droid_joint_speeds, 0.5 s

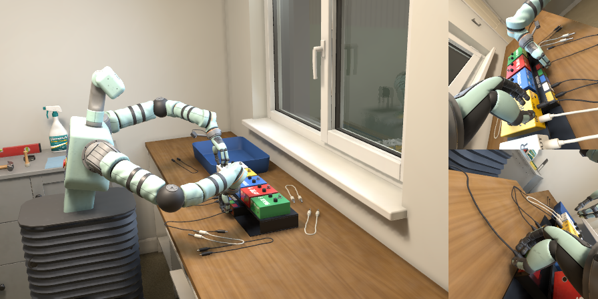R joints 55 61 -37 87 131 -90 -43, 535 -245 33, 4 0 -100, -9 100 0, 14, tips 15 27 104, 21 54 105, 7 54 105. L joints 107 41 -84 82 120 -54 5, 583 -37 154, 0 -1 -100, -36 93 0, 19, tips 12 -23 104, 20 -55 105, 6 -55 105. Torso joints 155. Base. Camera 51 -1932 804, 27 92 -29, 95 -29 -5

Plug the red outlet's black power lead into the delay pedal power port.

[0.08, 0.15, 0.03, 0.17, 0.15, -0.07, 0.17, 0.75, -0.002, 0.000, 0.000, 0.000, 0.000, 0.000, -0.002, -0.002, 0.000, 0.00, 0.00, 0.00, 0.00, 0.00, 0.00, 0.00, 0.76, 0.000, 0.000, 0.000, 0.000, 0.000, 0.000, 0.000, 0.000, 0.000, 0.000, 0.000, 0.000, 0.000]
